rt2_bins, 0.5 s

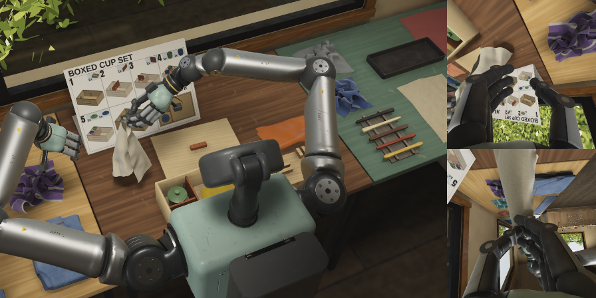R 552 106 302, -2 81 -58, -100 -2 0, 0, tips 0 -7 146, 23 -3 145, 0 8 149, -23 -4 145. L 555 305 256, 23 -35 -91, 56 81 -17, 28, tips 0 24 145, 23 -22 146, 0 -22 147, -23 -22 146. Base. Camera -525 382 1554, 55 -30 -78, -42 -91 5

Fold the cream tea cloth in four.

0 128 129 137 124 127 128 255 128 128 128 128 128 128 128 128 128 128 128 128 126 132 117 107 101 81 198 128 128 128 128 128 128 128 128 128 128 128 128 128 128 128
